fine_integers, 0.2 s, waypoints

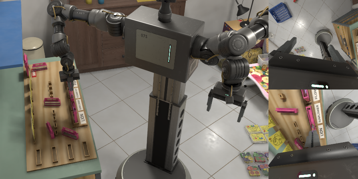R 222 -491 192, 0 0 -100, -71 71 0, 3. L 409 433 572, 0 0 -100, 0 -100 0, 110. Base. Camera 1414 578 1439, -69 -37 -62, -49 87 2
22222,-49077,19170,12013,-28987,-7,298,40857,43292,57213,-31416,-7,-7,11000,0,0,0

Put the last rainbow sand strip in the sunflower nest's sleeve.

22002,-49055,15713,12045,-29040,182,0,40880,43265,57207,-31415,-1,-4,11000,16,-6,0
